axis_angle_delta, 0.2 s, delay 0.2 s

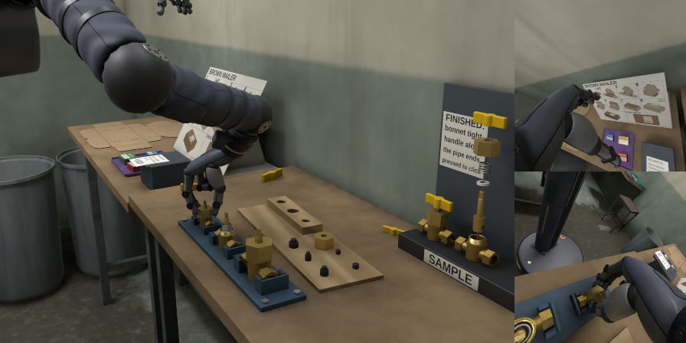R 225 -404 51, 0 0 -100, -8 100 0, 22, tips 15 27 124, 24 65 125, 6 65 125, -10 40 65, -22 39 58. L 580 -94 427, 0 0 -100, -100 0 0, 96, tips 15 12 123, 21 -106 124, 4 -106 125, -13 -107 122, -28 -104 102. Base. Camera -624 -1000 448, 83 47 -30, 48 -88 -3

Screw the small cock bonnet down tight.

right position: 0.0 0.0 -0.1; rotation: -0.03 -0.01 -1.00 11.2; gripper: 0.4; thumb: 0.3 2.8 -1.0; index: -0.2 -1.5 -0.5; middle: 0.0 -1.3 -0.6; ring: 0.0 0.0 -0.4; little: 0.1 0.1 -0.4
left position: 0.0 0.0 0.0
base: 0.0 0.0 0.0
